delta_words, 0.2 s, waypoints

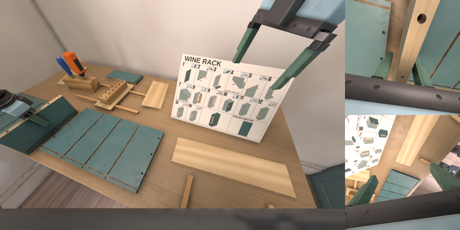R 190 133 249, -17 98 -6, 35 0 -94, 108. L -567 395 295, 3 100 9, -94 0 33, 40. Base. Head 0 50. Camera 475, 0 77 64, 100 0 0

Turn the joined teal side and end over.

L up 4 tipaway 0
